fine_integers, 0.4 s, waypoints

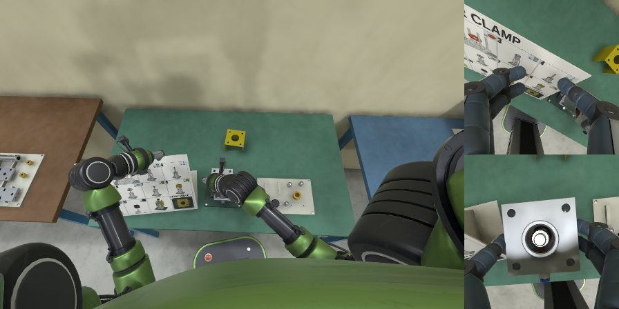R 386 -26 205, 41 -10 -91, -23 -97 1, 77, tips 0 -48 145, 12 46 147, -12 47 147. L 443 203 341, 40 -2 -92, 29 -95 14, 39, tips 0 29 146, 12 -27 146, -12 -28 146. Base. Camera 94 -11 1001, 44 -8 -89, -19 -98 0
38619,-2577,20501,29918,-3474,6662,7733,0,-4796,14514,1152,4643,14658,-1151,4650,14669,44255,20277,34121,29570,4799,6146,3931,0,2880,14566,1151,-2737,14632,-1152,-2785,14647,0,0,0

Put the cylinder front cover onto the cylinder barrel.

38558,-2501,19668,29901,-3438,6773,6248,0,-1286,13839,1151,1737,14253,-1151,1747,14270,44235,20269,34128,29571,4799,6149,3987,0,2893,14571,1152,-2729,14623,-1152,-2859,14672,1,2,-1
